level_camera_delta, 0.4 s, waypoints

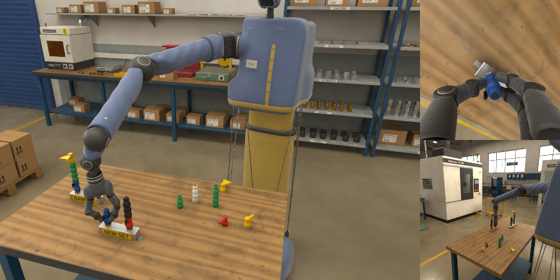R -422 787 1012, 8 100 3, 94 -8 32, 15, tips 0 -18 175, 15 20 177, -15 19 177. Camera 867, 0 40 92, 100 -1 0

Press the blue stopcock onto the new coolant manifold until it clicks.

R501501499500500500528t500484502i500513501m500512501
